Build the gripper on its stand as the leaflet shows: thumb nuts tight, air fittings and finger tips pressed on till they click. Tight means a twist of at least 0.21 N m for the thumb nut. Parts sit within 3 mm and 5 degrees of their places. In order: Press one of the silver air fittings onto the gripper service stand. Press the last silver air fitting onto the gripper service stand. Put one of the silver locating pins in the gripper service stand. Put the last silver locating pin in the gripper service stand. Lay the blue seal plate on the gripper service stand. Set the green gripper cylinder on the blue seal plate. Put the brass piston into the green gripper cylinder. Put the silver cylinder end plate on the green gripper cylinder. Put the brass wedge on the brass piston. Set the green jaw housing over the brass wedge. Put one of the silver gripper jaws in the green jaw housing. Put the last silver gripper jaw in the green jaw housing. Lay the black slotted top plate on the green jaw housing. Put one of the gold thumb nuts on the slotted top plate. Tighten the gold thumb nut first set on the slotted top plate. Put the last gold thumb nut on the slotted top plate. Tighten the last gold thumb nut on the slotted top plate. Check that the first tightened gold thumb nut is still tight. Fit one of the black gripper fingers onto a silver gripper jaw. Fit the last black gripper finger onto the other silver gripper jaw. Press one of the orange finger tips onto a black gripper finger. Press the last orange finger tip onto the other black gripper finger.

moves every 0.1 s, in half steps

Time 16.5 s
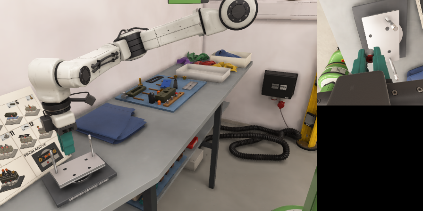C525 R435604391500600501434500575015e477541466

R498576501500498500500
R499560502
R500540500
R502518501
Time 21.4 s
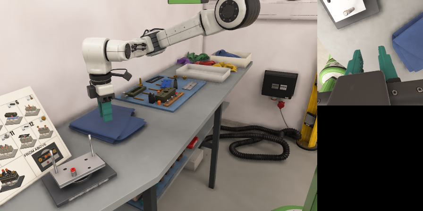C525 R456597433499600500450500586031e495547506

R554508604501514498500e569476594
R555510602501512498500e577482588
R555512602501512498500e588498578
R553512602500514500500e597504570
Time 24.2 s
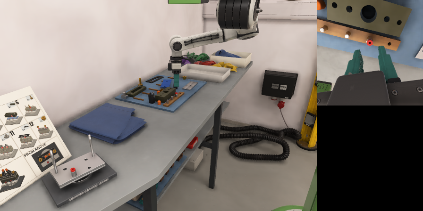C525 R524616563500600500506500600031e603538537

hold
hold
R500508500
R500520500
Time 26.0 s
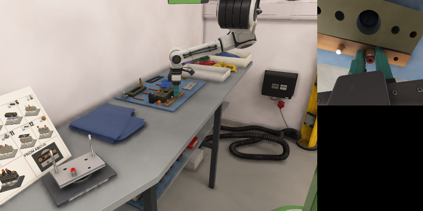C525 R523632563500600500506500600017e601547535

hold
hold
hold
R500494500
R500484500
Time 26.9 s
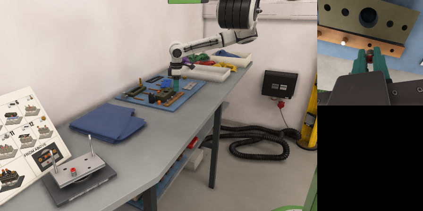C525 R523622563500600501506499600015e602542536

R500436500
R500454500
R501476498
hold
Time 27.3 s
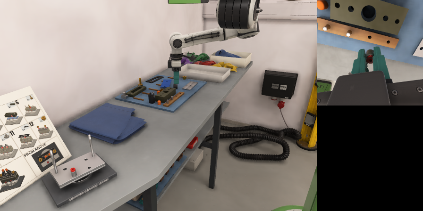C525 R523612562500600500506500600015e604536537

R500498500
hold
hold
R496490493
R491480481500498500500
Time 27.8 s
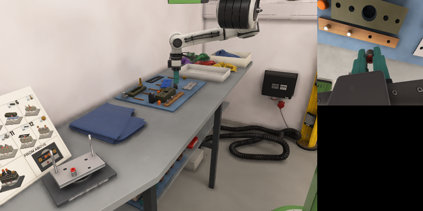C525 R523611562500600500506500600015e604536537

R479474455500492500500e494486507
R467476431500490500500e487490509
R458480412500488500500e476498510
R452484402498486499500e463506513
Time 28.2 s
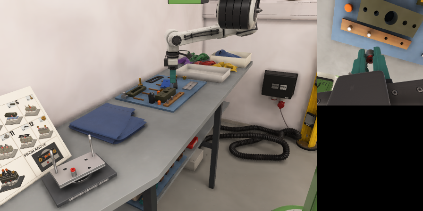C525 R517606549500600501500499600015e601534539

R450486397498486499500e456510515
R452486397500486500500e448512515
R451486399500486500500e442512515
R452486397500486500500e434514515
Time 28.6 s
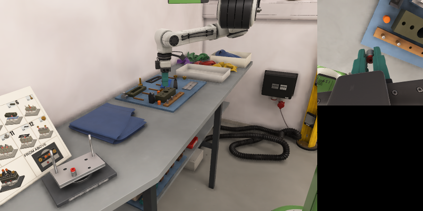C525 R506603527500600501489499599015e590537542

R450488397498486499500e422516514
R452486397498486499500e414514511
R451486399500486500500e407512507
R451486399499486502500e397514498
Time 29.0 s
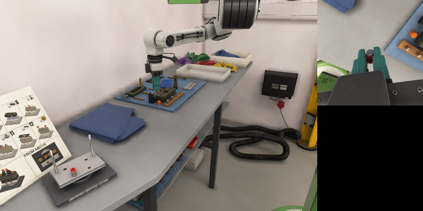C525 R495601505500600500479500598015e572540544

R452486397500486500500e391514495
R452486397500486500500e385512487
R452486397500484500500e384512478
R452486397498486499500e384510470
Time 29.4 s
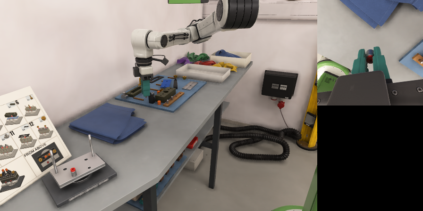C525 R485598483500600501468499595015e547542542

R452486397498486499500e384506462
R449486399499486502500e386502454
R451488399499486502500
R451488399500486500500
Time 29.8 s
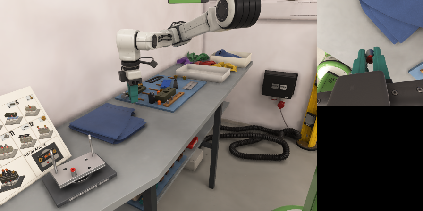C525 R474595462500600500459500591015e523543532

R452488397500486500500
R452490397500486500500
R452492397498486501500e412490422
R450494397498486501500
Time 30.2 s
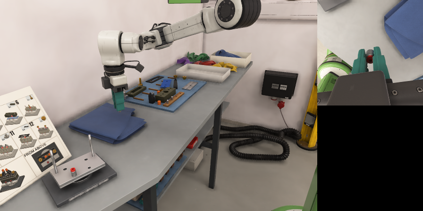C525 R464593440501600501450500586015e501542516

R452494397499486502500
R452496397499486502500
R451498399499486502500e441486407
R451502401500484500500e448484405
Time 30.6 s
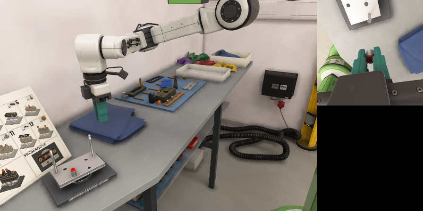C525 R453593418500600501441500581015e487540496

R453512406500486500500e459494408
R459528416498488501500e471504417
R473548447
R487566478499496502500
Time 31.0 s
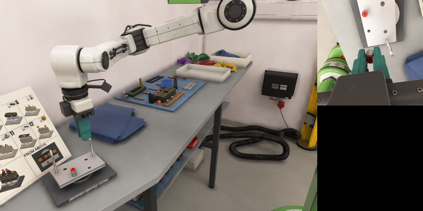C525 R445598401501600500434500575015e480541479

R495576496
R498576499
R499560502e509526496
R501538502e505514497
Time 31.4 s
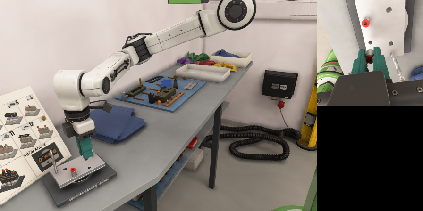C525 R444614400500600500433500575015e482548477

R501518502e502506501
hold
R500500500
hold
hold
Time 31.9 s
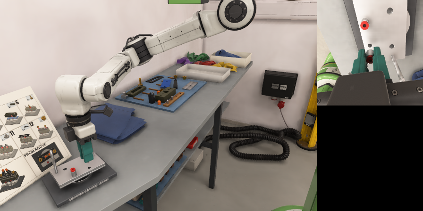C525 R444616400500600500434500575015e482549477

R500506500
R501512498
R501516498
R500516500
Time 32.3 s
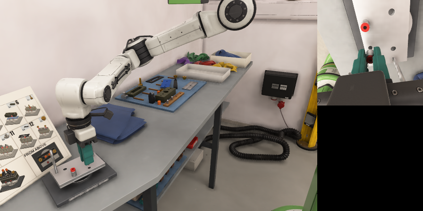C525 R444619400500600500434500575015e483550476

R500514500
R500510500
R502510501
R502512501
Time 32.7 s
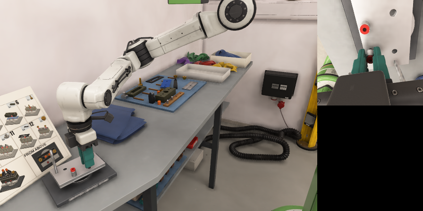C525 R444621400500600500434500575015e483552476

R500512500
R500512500
R500514500
R500512500
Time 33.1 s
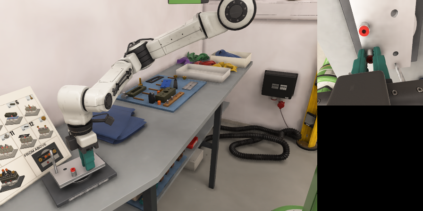C525 R444623400500600500434500575015e484553475

hold
R500512500
hold
hold
R500506500
R500502500
R500498500
R500494500
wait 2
R500496500
R500498500500500500515
R500498500500500500510
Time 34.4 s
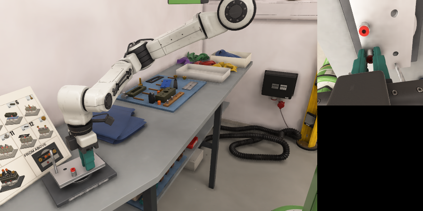C525 R444623400500600500433500575015e484553475

hold
hold
R500498500
R500486500
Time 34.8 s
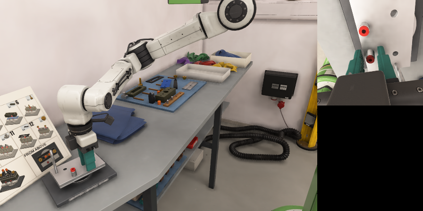C525 R444623400500600500434500575025e484553475

R500470500e493480504
R500442500e488468507
R502418501e485458510
R502408501
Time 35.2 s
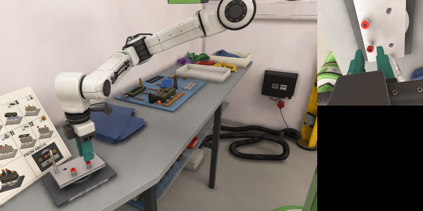C525 R444612400500600500434500575025e482547477

R504410507
R516430531
R529452560
R539476585e528490585
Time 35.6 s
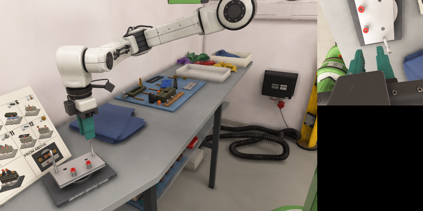C525 R447597407500600500434500575025e482541485

R546492598
R550502605
R552506604
R550508605e568504593
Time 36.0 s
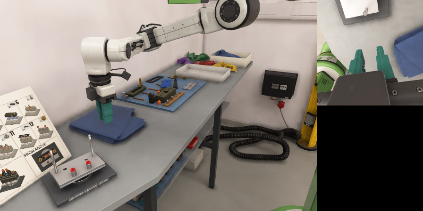C525 R458596428500600500434500575025e493542506

R550510605e575502589
R550512603e582502585
R550512603e588500578
R548512603e594498574
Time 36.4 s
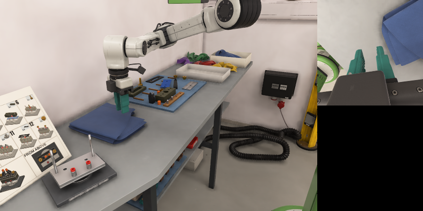C525 R468598450500600500434500575025e511543525

R548514603e599494569
R548514603
R548514603
R548514603
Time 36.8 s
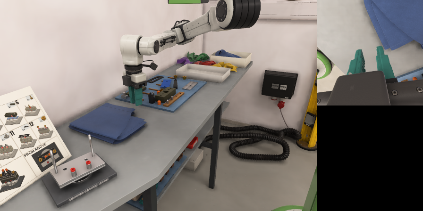C525 R479601472500600500433500575025e534541538

R548514603
R548514603
R549514601e610476524
R548514603e605472517
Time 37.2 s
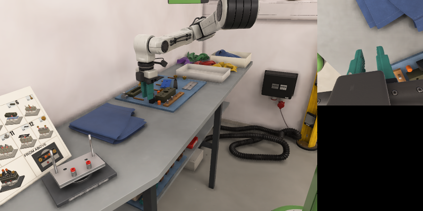C525 R489604494500600500433500575025e558538545

R548514603e601474509
R548514603e599478502
R548514603e590476498
R548514603e583478494
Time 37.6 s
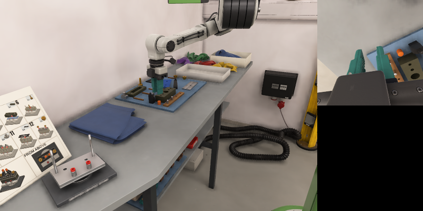C525 R499608516500600500433500575025e579533545

R549516601500502500500e571480491
R545522593
R538526581
R524528554
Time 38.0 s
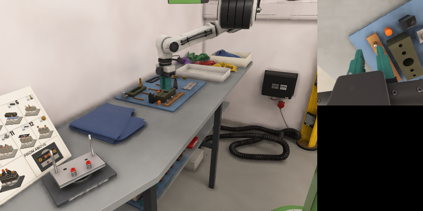C525 R509612536500600499434500575025e591530543

R511526526
R504516507
R501504502
hold
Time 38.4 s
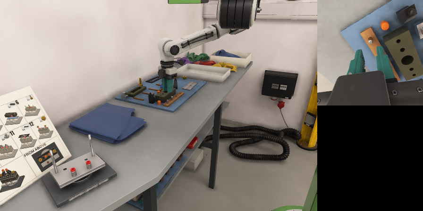C525 R511616539500600500434500575025e593532543

hold
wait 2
R500508500
R500520500
R498540499
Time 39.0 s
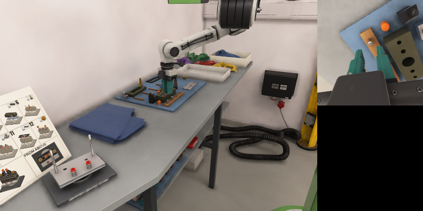C525 R510619539500600500434500575025e592533542

R498554499
R498556499
R500548500
R500534500
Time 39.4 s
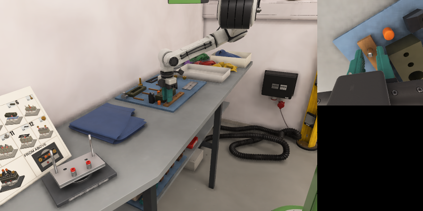C525 R510630539500600500434500575025e591540541

R500522500
R501510498
hold
hold
R500500500500498500475
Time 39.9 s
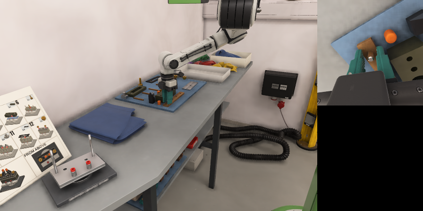C525 R510632539500600500434500575025e590542540

hold
R500498500500500500500
hold
hold
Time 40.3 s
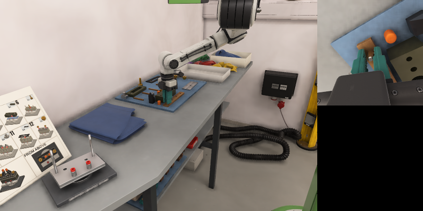C525 R510632539500600500434500575012e590542540

R500500500
hold
hold
R500498500
R500490500
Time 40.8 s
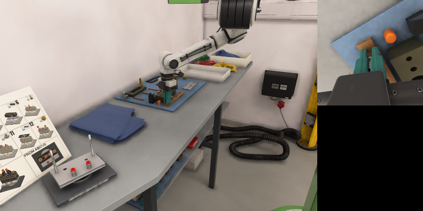C525 R510632539500600500434500575009e590542540

R500476500
R500458500e504470507
R500444500e506460510
R502432501e508452510
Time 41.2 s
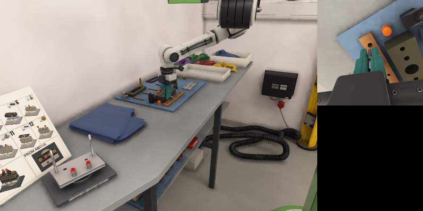C525 R510622539500600500434500575009e591537542

R500428500
R500442500
R501466498
R500484500
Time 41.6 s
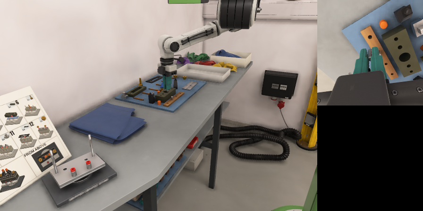C525 R510612539500600500434500575009e593529543

hold
hold
hold
R498490493
R490480483
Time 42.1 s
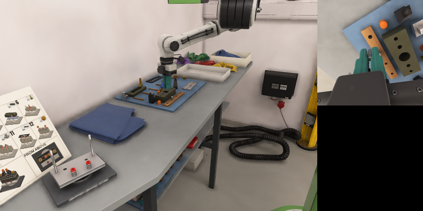C525 R510611539500600500434500575009e593529543

R476476460
R461476437
R452478418
R447480408
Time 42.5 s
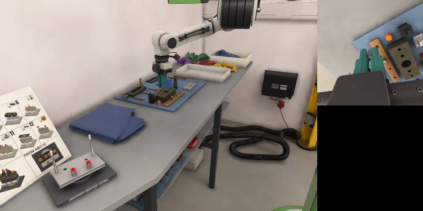C525 R503606527500600500434500575009e585529545

R443484405e416512510
R443486405
R443486405
R443484405
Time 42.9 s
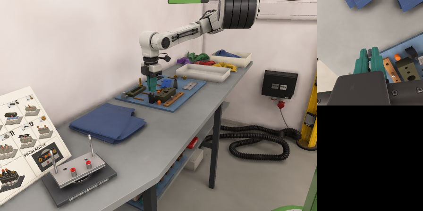C525 R490603507500600500434500575009e566532546

R445484406
R445484406e393508483
R443486405
R443484405
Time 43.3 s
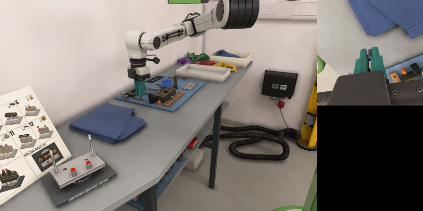C525 R478599486500600500434500575009e543535543

R444484403
R445484406
R445486406e398500447
R443486405e402496442
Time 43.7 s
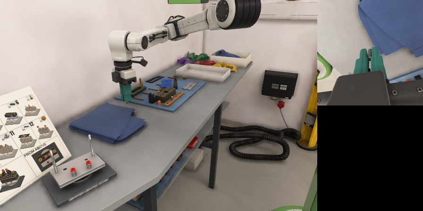C525 R466596466500600500434500575009e520536533

R443486405e406496435
R443486405
R443488405
R445490406
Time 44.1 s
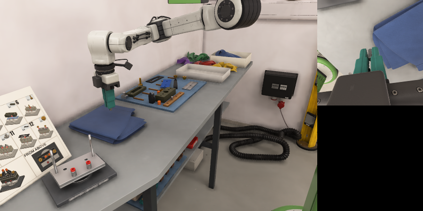C525 R454594446500600500434500575009e501536518

R443490405e428490416
R443492405e435488413
R443494405e440488409
R444498403
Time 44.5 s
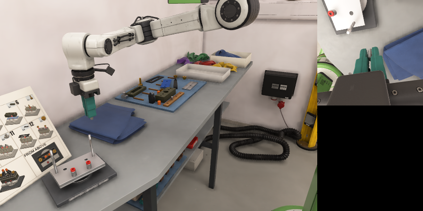C525 R442592426501600500434500575009e486534499

R444498403
R445502406
R445512412e468492400
R451526422
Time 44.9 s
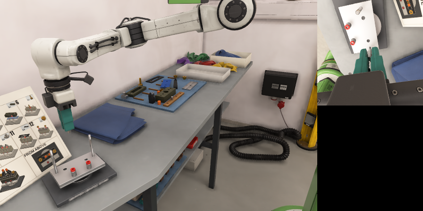C525 R430593406501600500434501575009e477533477

R468544450
R486562477
R495572496
R500572500
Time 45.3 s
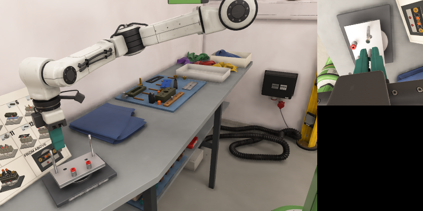C525 R425605398500600500434500575009e477538467

R502558501
R499538502e504514495
R499518502
hold
